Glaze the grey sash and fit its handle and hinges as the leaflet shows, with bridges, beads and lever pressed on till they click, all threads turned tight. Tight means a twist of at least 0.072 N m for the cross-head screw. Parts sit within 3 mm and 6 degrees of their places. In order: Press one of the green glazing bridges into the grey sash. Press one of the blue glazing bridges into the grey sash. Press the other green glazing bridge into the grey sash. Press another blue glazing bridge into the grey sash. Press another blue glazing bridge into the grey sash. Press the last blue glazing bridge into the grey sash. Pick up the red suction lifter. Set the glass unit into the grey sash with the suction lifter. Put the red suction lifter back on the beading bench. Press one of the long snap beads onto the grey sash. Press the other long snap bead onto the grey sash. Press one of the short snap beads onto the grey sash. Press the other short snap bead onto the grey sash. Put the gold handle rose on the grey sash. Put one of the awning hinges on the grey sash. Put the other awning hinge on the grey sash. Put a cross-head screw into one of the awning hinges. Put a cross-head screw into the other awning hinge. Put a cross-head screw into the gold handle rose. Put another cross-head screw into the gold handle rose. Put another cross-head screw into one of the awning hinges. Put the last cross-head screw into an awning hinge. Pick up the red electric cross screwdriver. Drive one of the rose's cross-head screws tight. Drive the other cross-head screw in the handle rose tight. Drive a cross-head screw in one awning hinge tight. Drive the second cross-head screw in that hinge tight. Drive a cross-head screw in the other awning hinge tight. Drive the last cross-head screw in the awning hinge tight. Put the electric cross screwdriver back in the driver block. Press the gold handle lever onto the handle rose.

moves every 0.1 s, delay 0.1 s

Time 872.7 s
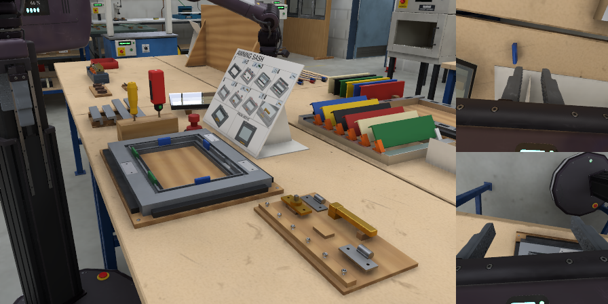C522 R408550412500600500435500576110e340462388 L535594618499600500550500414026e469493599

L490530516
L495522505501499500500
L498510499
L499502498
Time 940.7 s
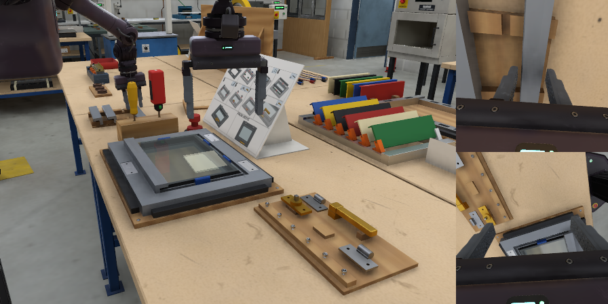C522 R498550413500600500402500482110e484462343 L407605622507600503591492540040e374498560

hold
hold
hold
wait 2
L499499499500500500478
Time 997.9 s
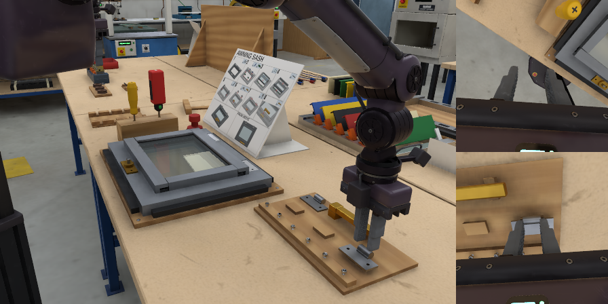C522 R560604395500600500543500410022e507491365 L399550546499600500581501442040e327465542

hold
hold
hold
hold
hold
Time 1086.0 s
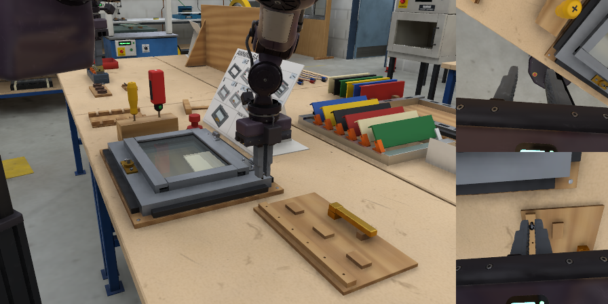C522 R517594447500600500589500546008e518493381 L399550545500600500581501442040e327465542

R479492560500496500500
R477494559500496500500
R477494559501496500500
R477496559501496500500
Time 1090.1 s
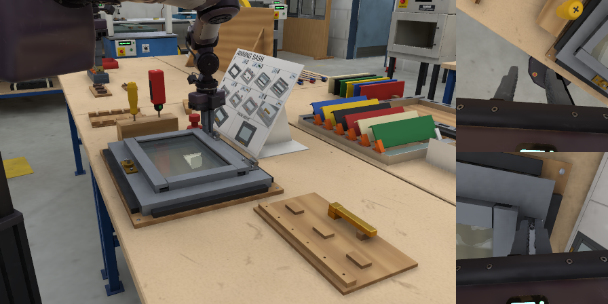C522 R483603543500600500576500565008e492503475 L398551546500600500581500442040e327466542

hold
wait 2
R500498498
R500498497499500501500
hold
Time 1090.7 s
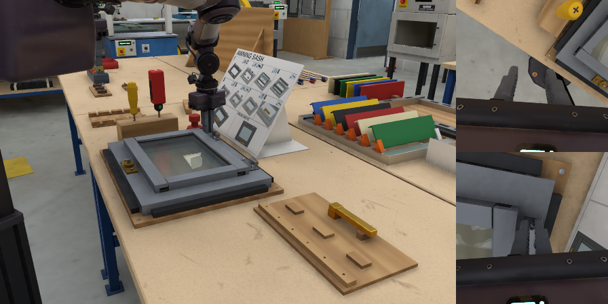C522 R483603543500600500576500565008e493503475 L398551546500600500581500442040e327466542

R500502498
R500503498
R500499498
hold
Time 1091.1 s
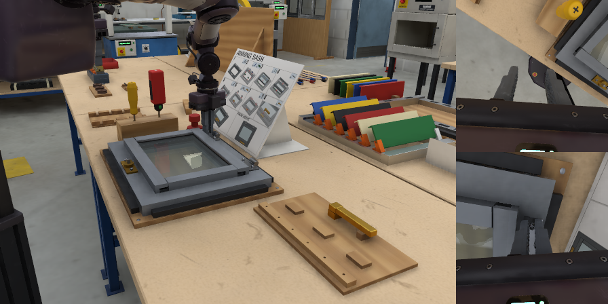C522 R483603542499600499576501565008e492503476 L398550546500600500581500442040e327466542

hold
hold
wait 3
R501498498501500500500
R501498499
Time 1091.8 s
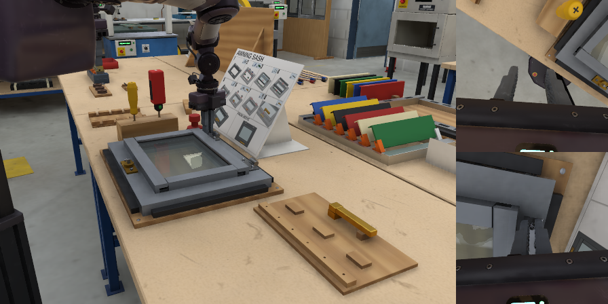C522 R483603542499600499576501565008e492503476 L398551546500600500581500442040e327466542

R501499499
R500501498
R500502498
R500503498
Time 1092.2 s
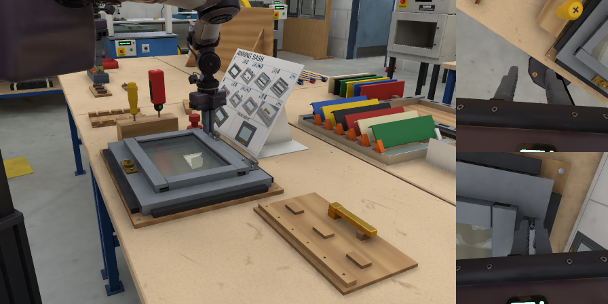C522 R484603543499600500576501565008e492503475 L398551546500600500581500442040e327466542

R500502498
hold
hold
R500499499500500500510
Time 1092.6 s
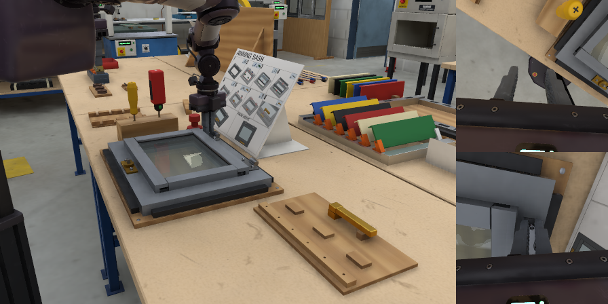C522 R483604542500600500576500565008e492504475 L398550546500600500581500442040e327466542

R500499498500500500509
R500499498
hold
hold
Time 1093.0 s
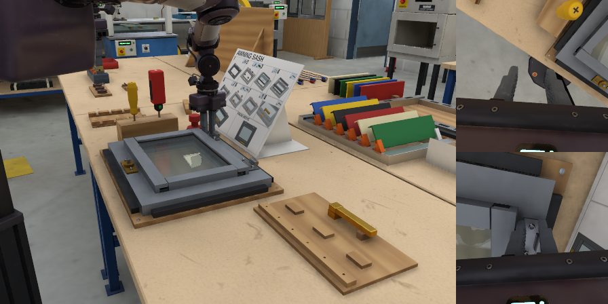C522 R483604543500600500576500565017e492504475 L398551546500600500581500442040e327466542

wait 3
R500498498 L500498498
R500494498e497496501 L500493498e503494501
R500486498e497488501 L500486499e503486501
R500478498e498481501 L500479498e503480501
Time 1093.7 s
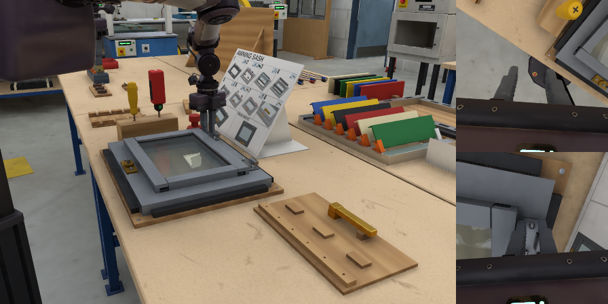C522 R483603543500600500576501565017e492503475 L398549546500600500581500442040e327465542

R500475498e498479501 L500475498e502479501
R500476498e498480502 L500476498e502479501
R500480498e497482502 L500480498e503481501
R500482498e497484502 L501482499e503482502
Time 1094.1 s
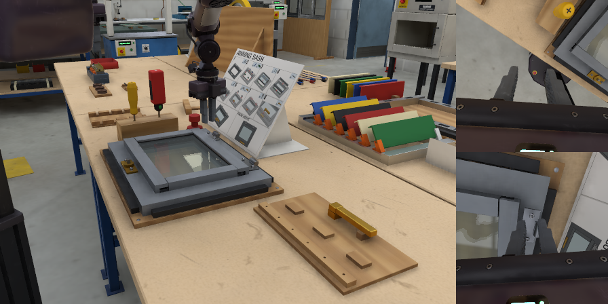C522 R484593543500600500576500565017e493493475 L398539546500600500581500442040e326456542

R500482498e497484502 L501482499e503482502
R500482498e497483502 L500481498e503481501
R500484498e496485502 L500484498e503482502
R499490498e494490503 L500490498e504486503
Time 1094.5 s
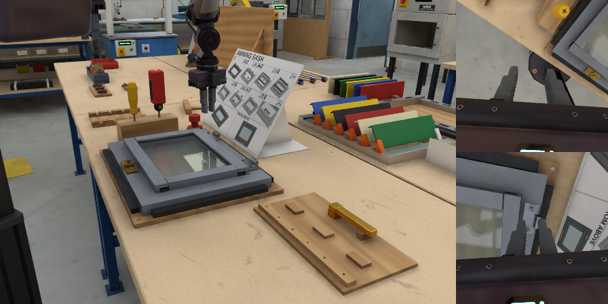C522 R484585543500600500576500565017e493485475 L398531546500600500581500442040e327448542

L500497498
hold
R501499498
hold
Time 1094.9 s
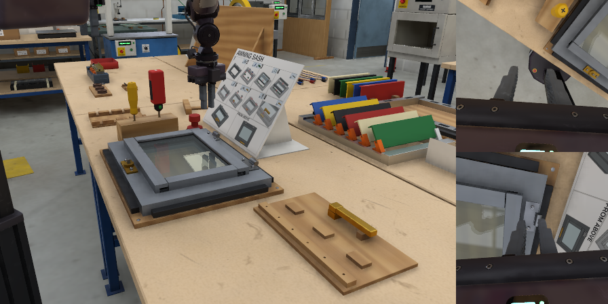C522 R483583543500600500576501565017e492482475 L398529546500600500581500442040e327445542

L500498498500500500518
R501494490501503500500 L506501500500502500500
R502488479501507500500 L515505504500504500500
R506482465500512500500 L528509508500507500500
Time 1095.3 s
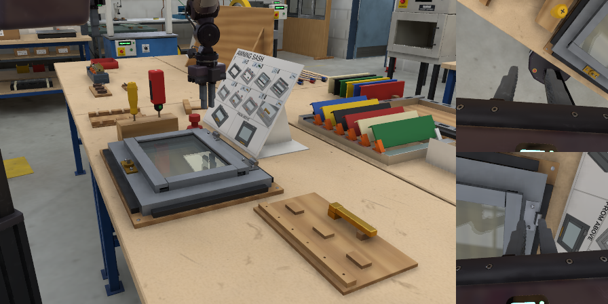C522 R483582541500600500577500564017e494482474 L399530547500600500581500441040e328445542

R508476453500516500500 L539513513501510500500
R508472445500519500500 L545518516501512500500
R508471442500521500500e533480455 L546521517500513500500e552502510
R507472441500521500500e527471456 L545523517500514499500e553504506
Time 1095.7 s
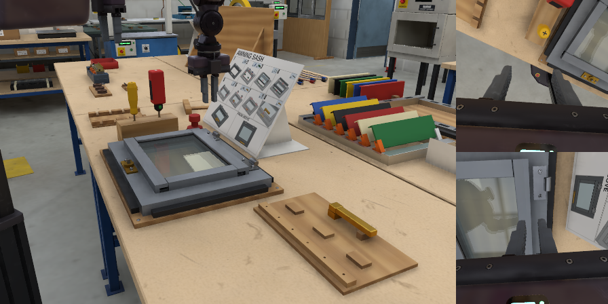C522 R486572523500600501590499544017e512477457 L415536553499600500572501430058e345443548

R506473440499520501500e522473453 L543525517501514499500
R506475438499520501500e517475451 L539524516501513499500
R507477438499520500500e514479446 L533521514500512499500
R507478440499519500500e508482446 L522518509500508499500
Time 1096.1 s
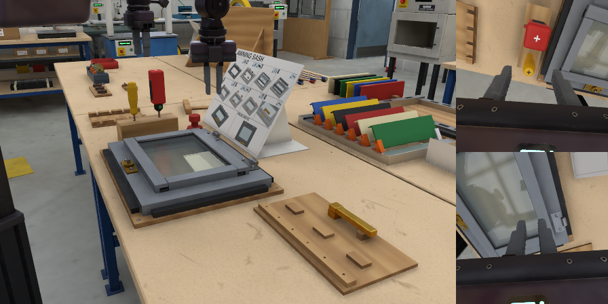C522 R490560497500600501599500514017e523465435 L435547561499600500556500417058e367446549

R506480444499517501500e503489447 L512515505501503499500
R504485454499514501500 L503510502
R502490468499510500500
R501494482499506500500 L498501501
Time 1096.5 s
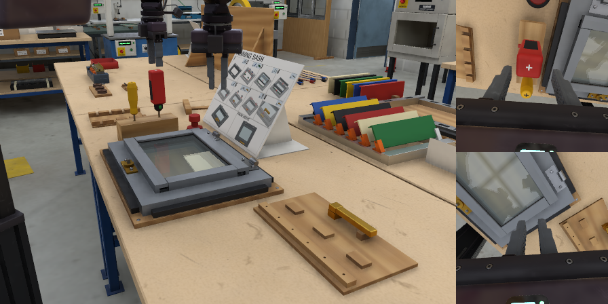C522 R494552473500600502599500488017e525461410 L442554563500600500549500413058e376450549

R500497494
hold
hold
hold
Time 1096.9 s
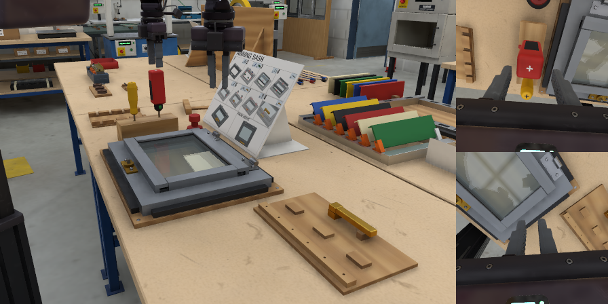C522 R494551469500600501599500483017e525461404 L442554564500600500549500413058e376451549

hold
L498498498
R497499499 L498498498
R497499500
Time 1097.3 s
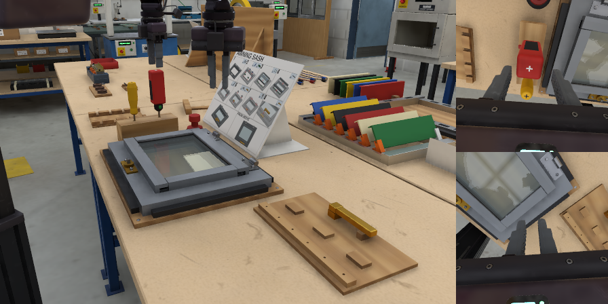C522 R494551468500600501599500483017e525461404 L442554564500600500549500413058e376450549

L498499500
hold
hold
L498506501500503500500
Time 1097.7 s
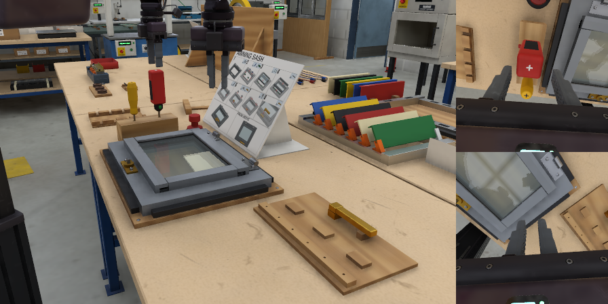C522 R494551469500600501599500483017e525461405 L442554564500600500549500413058e376450549

L498512503500506500500
L498512502500505500500
L499509501
L498511500e502513502
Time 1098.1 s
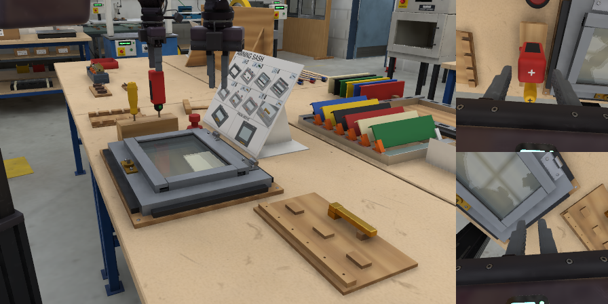C522 R494551469500600501599500483017e525461405 L441558565500600500544500410058e377452549

L498516499e502519503
L498525499
L499530500
L499527500
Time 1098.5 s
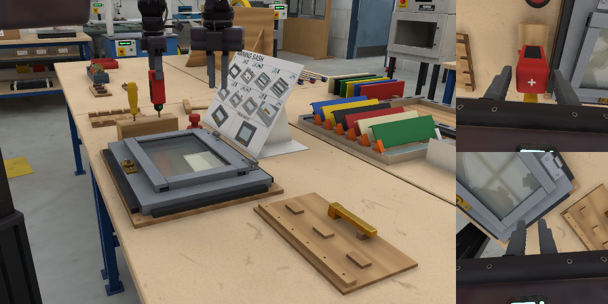C522 R494551468500600501599500483017e525461405 L441566565500600500544500410058e378459550

L499519499
L498509499
L498502499
hold
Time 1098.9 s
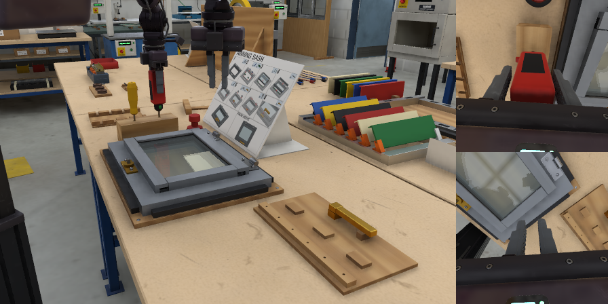C522 R494551469500600501599500483017e525461405 L441575565499600500544500410058e380464550

hold
hold
hold
L499500500
L500500501
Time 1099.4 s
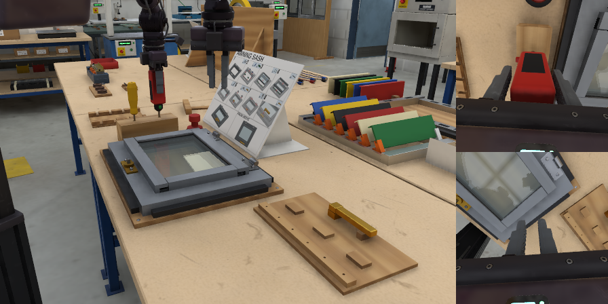C522 R494551469500600501599500483017e525461405 L441575565500600500544500410058e380464550

L499500500
hold
hold
hold
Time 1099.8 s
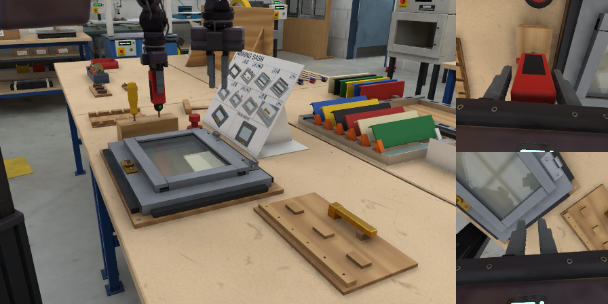C522 R494551469500600501599500483017e525461405 L441575565500600500544500410058e380465550

L499499500500500500460
L499499500500500500460
L498499499500500500460
hold
L499499499500500499460
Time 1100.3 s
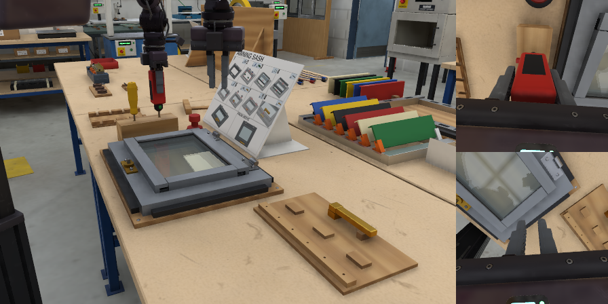C522 R494551469500600501599500483017e525461405 L441575565500600500544500410043e380465550

L499499501500500499490
L499492501500500500490
L499479500501500500490
L499463500
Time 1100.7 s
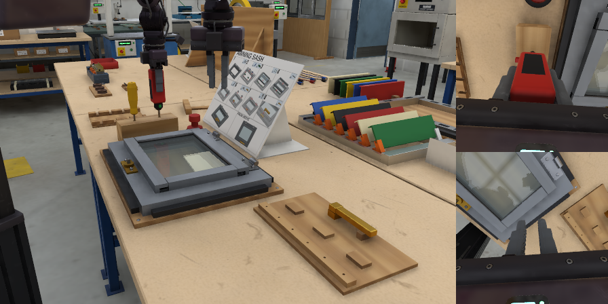C522 R494551469500600501599500483017e525461405 L442573565500600499544499410042e380464550

L498449500
L498451495
L497466488
L495481477
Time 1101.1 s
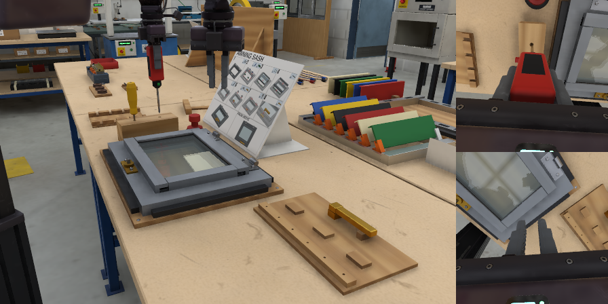C522 R494551469500600501599500483017e525461405 L441554564500600501544500410042e375454550

L495491465
L494497453e498497500
L492497444e501497499
L491498439e504499499
